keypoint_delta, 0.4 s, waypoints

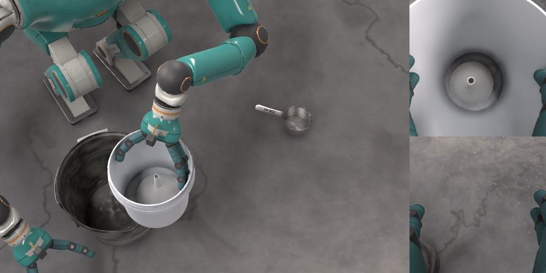R -303 1495 349, 61 64 -46, -60 -1 -80, 126, tips 0 -75 146, 12 74 147, -12 74 147. L -110 1364 563, -24 80 -55, -92 0 40, 126, tips 0 77 143, 12 -80 143, -12 -79 143. Camera 1829, 1 90 43, 100 -1 0

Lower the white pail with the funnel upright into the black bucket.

R500499500i500500500m500500500 L424500528490498529471501491t500515492i500489494m500490494
